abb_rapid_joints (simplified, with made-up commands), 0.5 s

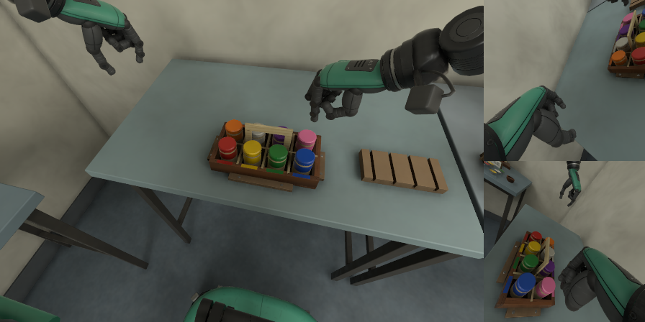R joints 138 39 -138 109 -24 20 126, 504 -32 123, 7 20 -98, 34 92 21, 0, tips 21 44 80, 17 48 124, 6 44 75, -10 41 66, -22 39 60. L joints 80 85 -56 106 93 -66 -18, 520 379 188, 10 15 -98, -81 58 1, 30, tips 15 -16 125, 15 -78 126, 7 -44 74, -10 -41 66, -21 -39 60. Torso joints 193. Base. Camera 159 20 428, 55 18 -81, 24 -97 -5
T_ROB_R: MoveAbsJ [138.4,38.9,-137.7,109.1,-23.6,19.7,126.4], v10, fine, tool0;
T_ROB_R: g_MoveTo 0.0;
T_ROB_R: Set_thumb [21.0,44.1,80.2];
T_ROB_R: Set_index [17.2,47.8,124.4];
T_ROB_R: Set_middle [5.9,43.5,74.7];
T_ROB_R: Set_ring [-9.6,40.6,66.4];
T_ROB_R: Set_little [-22.3,39.1,60.0];
T_ROB_L: MoveAbsJ [80.4,84.9,-55.7,106.3,92.9,-66.2,-17.9], v10, fine, tool0;
T_ROB_L: g_MoveTo 30.5;
T_ROB_L: Set_thumb [14.9,-15.5,124.6];
T_ROB_L: Set_index [14.8,-78.2,125.8];
T_ROB_L: Set_middle [6.7,-43.8,74.0];
T_ROB_L: Set_ring [-10.3,-40.5,65.9];
T_ROB_L: Set_little [-21.3,-38.7,59.7];
Set_torso [192.7];
Set_base [0.0,0.0,0.0];

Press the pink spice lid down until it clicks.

T_ROB_R: MoveAbsJ [131.8,38.7,-137.5,108.3,-24.6,15.6,122.7], v100, fine, tool0;
T_ROB_R: Set_thumb [21.3,44.0,80.4];
T_ROB_R: Set_index [17.3,48.2,124.7];
T_ROB_R: Set_middle [5.9,43.0,75.2];
T_ROB_R: Set_ring [-9.7,40.3,66.6];
T_ROB_R: Set_little [-22.3,39.1,59.9];
T_ROB_L: g_MoveTo 31.0;
T_ROB_L: Set_thumb [15.0,-15.0,124.7];
T_ROB_L: Set_index [14.9,-78.3,125.8];
T_ROB_L: Set_middle [6.7,-43.8,74.1];
T_ROB_L: Set_ring [-10.4,-40.6,65.9];
T_ROB_L: Set_little [-21.0,-38.7,59.8];
Set_base [0.0,-0.1,0.0];
